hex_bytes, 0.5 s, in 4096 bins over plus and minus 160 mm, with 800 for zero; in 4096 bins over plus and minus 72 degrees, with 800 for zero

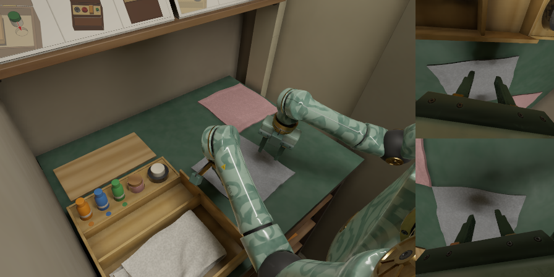R 224 631 609, -12 99 9, 87 14 -48, 45. L 62 619 504, 7 94 34, -52 -26 82, 45. Base. Camera 1495, 3 69 72, 100 -4 0

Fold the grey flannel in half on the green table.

9107919D27426FDA2497F7BB7AEA2C96186C6FB96D800800800
